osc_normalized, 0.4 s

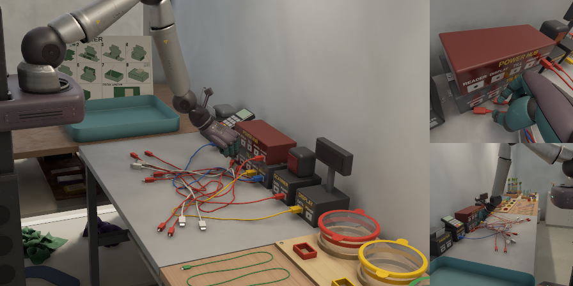R 621 -9 55, 33 27 -91, 63 -78 0, 5, tips 15 33 124, 16 62 126, 7 43 75, -10 41 66, -22 39 59. Base. Camera -226 -1654 799, 41 84 -36, 91 -42 4

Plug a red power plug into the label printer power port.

[0.041, 0.033, -0.131, -0.001, 0.002, 0.063, 0.90, 0.000, 0.000, 0.000, 0.000, 0.000, 0.000, 0.000, 0.000, 0.000, 0.000, 0.000, 0.000, 0.000, 0.000, 0.000, 0.000, 0.000, 0.000]
